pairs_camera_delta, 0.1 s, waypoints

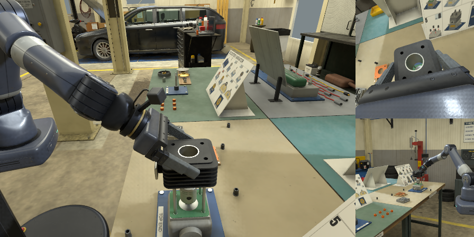R 25 77 464, 81 51 29, 4 45 -89, 106. Base. Camera 505, -3 -89 -46

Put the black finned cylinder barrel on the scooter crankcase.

position x=-2 y=+7 z=+4 rotation rx=+1.1 ry=+0.4 rz=+0.0 grip=-20 | base forward=+0 left=+0 turn_left=+0.0
